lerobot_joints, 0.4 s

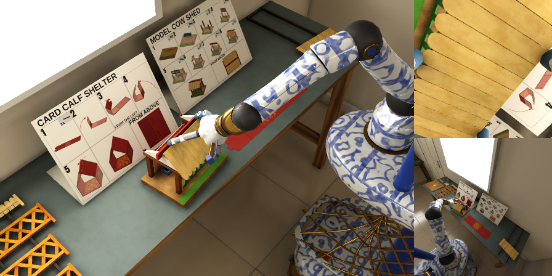R joints -62 35 1 90 -55 41 94, 462 476 183, 66 10 -75, 74 9 66, 134, tips 0 -77 147, 64 37 148, -64 37 147. Torso joints 514. Base. Camera -174 1122 1207, 44 -49 -75, -74 -67 0
{"j1.pos": -61.5, "j2.pos": 35.2, "j3.pos": 1.0, "j4.pos": 89.9, "j5.pos": -55.0, "j6.pos": 41.5, "j7.pos": 93.5, "grip.pos": 94, "thumb_x.pos": 0.0, "thumb_y.pos": -77.1, "thumb_z.pos": 146.7, "index_x.pos": 64.1, "index_y.pos": 37.3, "index_z.pos": 147.6, "middle_x.pos": -63.8, "middle_y.pos": 37.3, "middle_z.pos": 147.3, "t1.pos": 513.6, "forward.pos": 0.0, "left.pos": 0.0, "turn_left.pos": 0.0}

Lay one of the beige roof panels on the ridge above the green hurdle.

{"j1.pos": -62.6, "j2.pos": 36.1, "j3.pos": -0.5, "j4.pos": 90.8, "j5.pos": -57.4, "j6.pos": 40.0, "j7.pos": 96.5, "grip.pos": 84, "thumb_x.pos": 0.0, "thumb_y.pos": -71.7, "thumb_z.pos": 148.1, "index_x.pos": 63.4, "index_y.pos": 34.0, "index_z.pos": 148.6, "middle_x.pos": -63.3, "middle_y.pos": 34.5, "middle_z.pos": 147.6, "t1.pos": 513.6, "forward.pos": 0.1, "left.pos": 0.1, "turn_left.pos": 0.0}
